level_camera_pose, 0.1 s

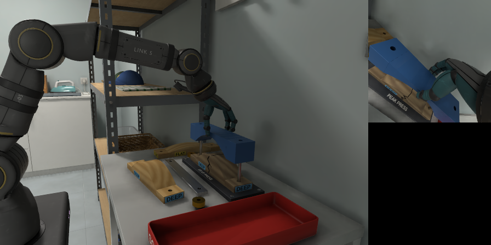R 97 163 664, 0 100 0, 92 0 40, 50, tips 13 8 105, 18 70 105, 3 71 105. Base. Camera 1118, 0 20 98, 100 -1 0
R524541416500600500592500540050t500500500i500500500m500500500 B500500500

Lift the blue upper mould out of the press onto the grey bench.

R524535416500600500592500540035t503538489i499473494m500485497
